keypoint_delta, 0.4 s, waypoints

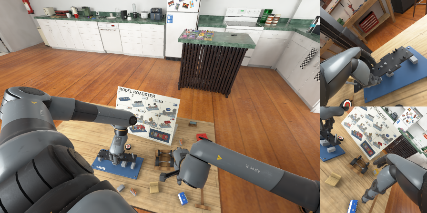R 76 587 278, 0 100 0, -3 0 100, 96, tips 17 -13 122, 29 106 123, 6 107 125, -18 107 121. L -219 674 377, 0 100 0, 16 0 99, 35, tips 17 -17 124, 26 -69 125, 6 -69 125, -13 -42 57. Base. Head 38 41. Camera 759, 0 65 76, 100 0 0

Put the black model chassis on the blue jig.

R501500500499500500500499500 L485523503499500486499500516t505462487i498519494m500519492r500499499 B500500500
